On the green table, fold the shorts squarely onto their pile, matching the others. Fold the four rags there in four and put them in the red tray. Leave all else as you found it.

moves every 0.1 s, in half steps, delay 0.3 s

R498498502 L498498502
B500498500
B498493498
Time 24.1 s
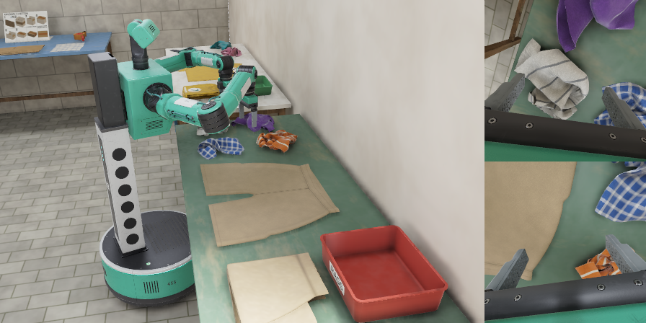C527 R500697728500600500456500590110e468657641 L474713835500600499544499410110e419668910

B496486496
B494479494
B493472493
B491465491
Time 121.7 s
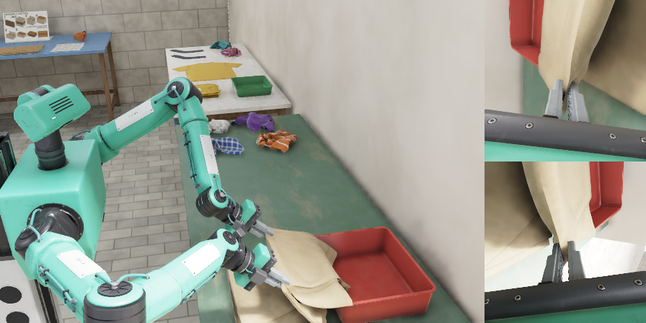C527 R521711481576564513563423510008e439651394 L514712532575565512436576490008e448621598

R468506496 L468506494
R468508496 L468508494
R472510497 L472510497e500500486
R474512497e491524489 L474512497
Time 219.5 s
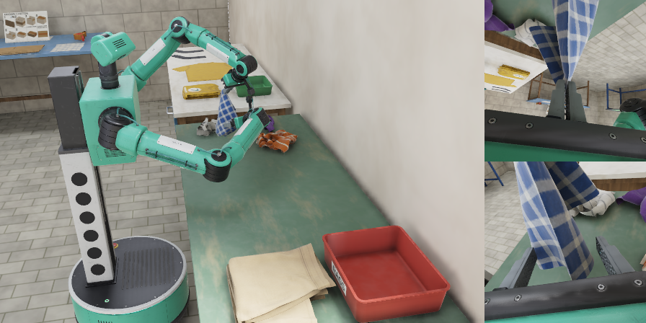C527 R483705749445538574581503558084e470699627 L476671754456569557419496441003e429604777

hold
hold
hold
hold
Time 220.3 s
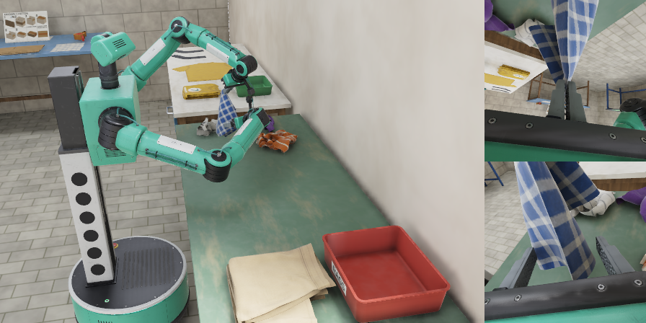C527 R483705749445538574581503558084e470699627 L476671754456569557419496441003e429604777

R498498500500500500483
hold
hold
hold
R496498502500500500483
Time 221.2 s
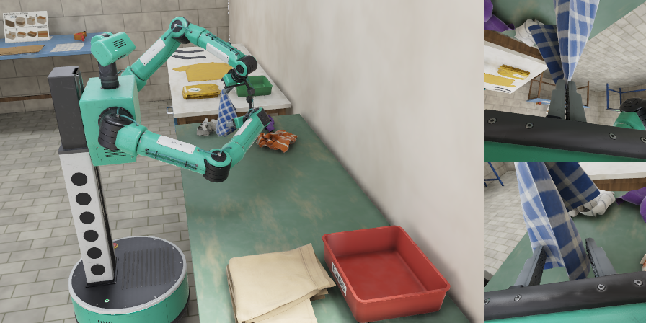C527 R483705749445538574581503558050e469699627 L476671754456569557419496441003e429604777

R498498502500500498490
R496498502500500500490
R496498500500500500490
R498498500500500500503
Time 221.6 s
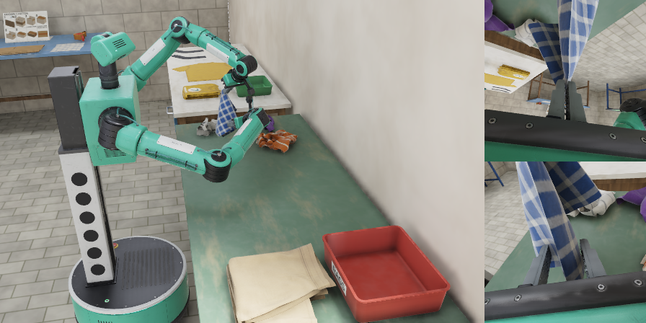C527 R483705749445538575581503558040e469699627 L476671754456569557419496441003e429604777

hold
hold
R496498502500500500490
R496498500500500500490
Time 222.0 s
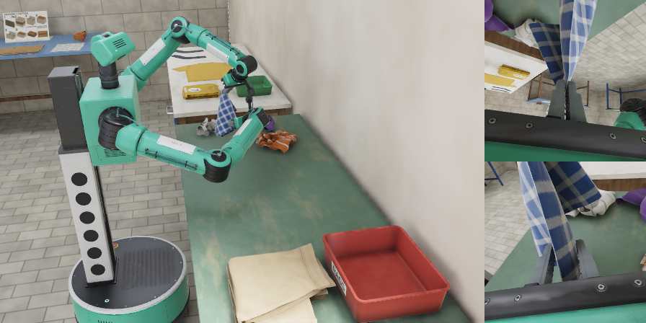C527 R483705749445538575581503558033e469699627 L476671754456569557419496441003e429604777

R496498500500500500491
hold
hold
hold
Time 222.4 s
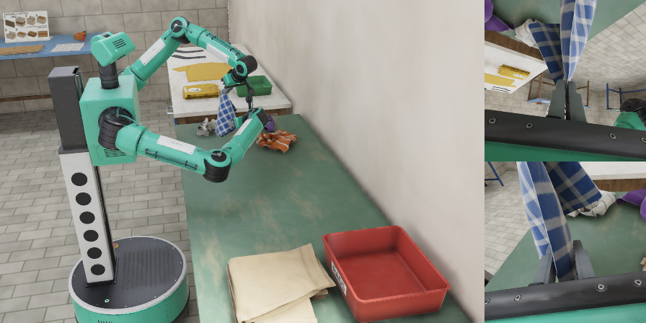C527 R483705749445538575581503558023e469699627 L476671754456569557419496441003e429604777

R498498502500500500493
R498498500500500500493
R496498500500500500495
R496498500500500500495
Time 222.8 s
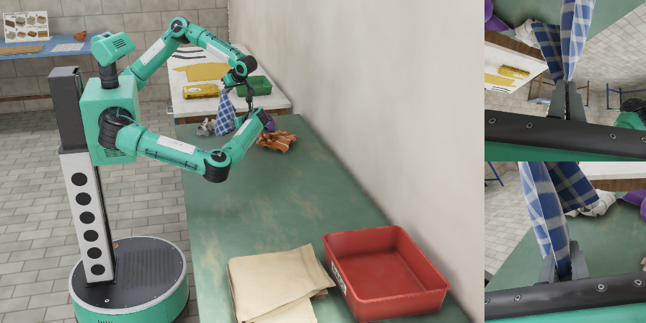C527 R483705749445537575581503558011e469699627 L476671754456569557419496441003e429604777

R498498502500500500495
hold
hold
hold
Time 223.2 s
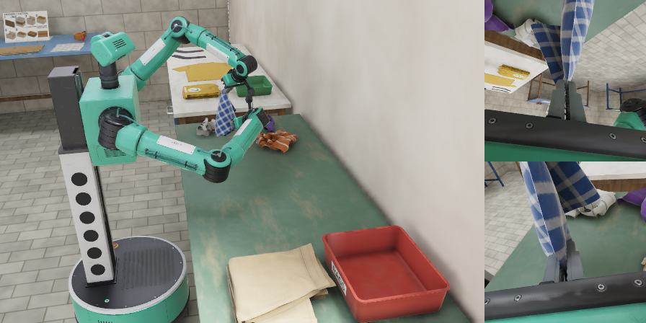C527 R482705749445537575581503558004e469699627 L476671754456569557419496441003e429604777

hold
R498498500500500498490
hold
hold
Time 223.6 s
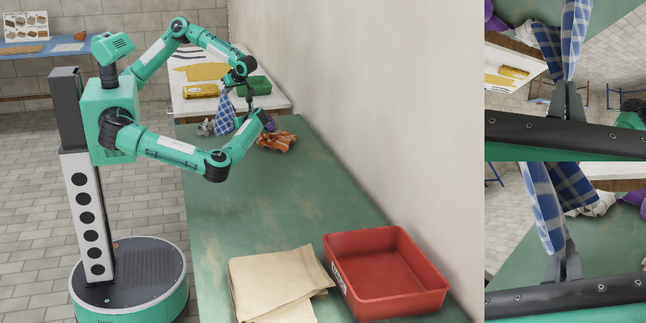C527 R482705749445537575581503558004e469699627 L476671754456569557419496441003e429604777

hold
hold
hold
hold
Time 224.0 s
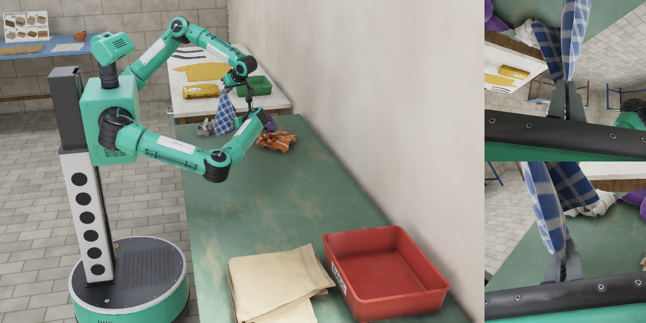C527 R483705749445538575581502558004e469699627 L476671754456569557419496441003e429604777

hold
hold
hold
hold
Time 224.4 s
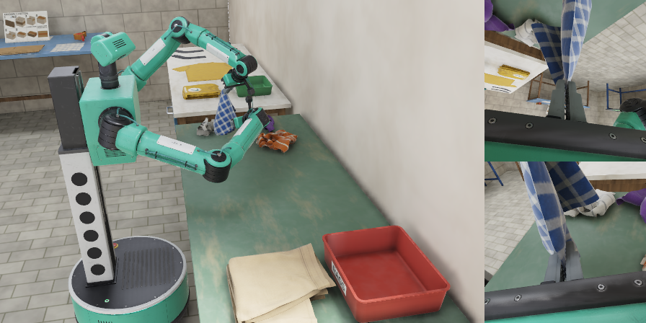C527 R483705749445538575581502558004e469699627 L476671754456569557419496441003e429604777

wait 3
R498498496496500498500 L496500500496500496500
R503498490493500493500 L494502499493500491500
R508496483487500488500 L490504499487500488500
R510496479482500484500 L488506497484500484500
R513494471478500479500 L489508493480500480500
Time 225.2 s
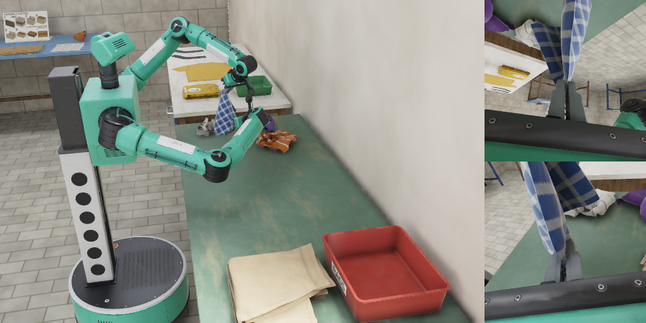C527 R483705748446539574581503558004e470697626 L476671753457571556419497441003e428603778

R516492464476500477500e510440487 L489510489476500477500
R517490458475500475500 L489512487475500475500
R519490458475498475500 L492512485473500475500
R519490456475498475500 L496512483473500475500e489510563
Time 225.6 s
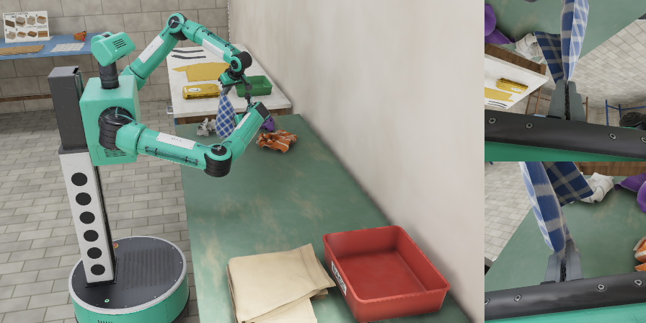C527 R486704743451555568581500558004e471687623 L474673752466582546419500441003e423600786

R519488456475500475500 L498512482475500475500e491514561
R519488454473502475500 L500514480474502477500e488512553
R518486452473504477500 L501514478474504477500e485508545
R518484450474504477500 L503514474474506477500e487508541
